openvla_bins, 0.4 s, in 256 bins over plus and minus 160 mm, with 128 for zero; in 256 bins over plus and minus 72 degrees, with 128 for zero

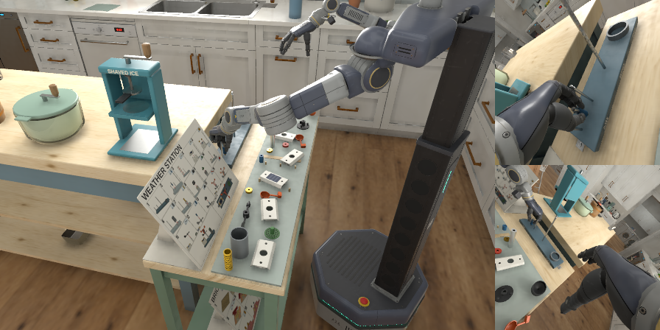R 211 -493 1608, -15 81 57, -97 0 -25, 96, tips 15 -12 123, 21 106 124, 4 106 125, -13 107 122, -28 104 102. L -93 -72 1492, 0 79 61, 57 50 -64, 6, tips 15 -36 124, 23 -57 125, 5 -57 125, -10 -43 56, -22 -42 51. Base. Camera 1705, -2 -80 -61

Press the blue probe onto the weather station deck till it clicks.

128 128 128 128 128 128 255 128 128 128 128 128 128 128 128 128 128 128 128 128 128 128 128 133 132 130 129 128 0 128 128 128 128 128 128 128 128 128 128 128 128 128 128 128 128 128 128
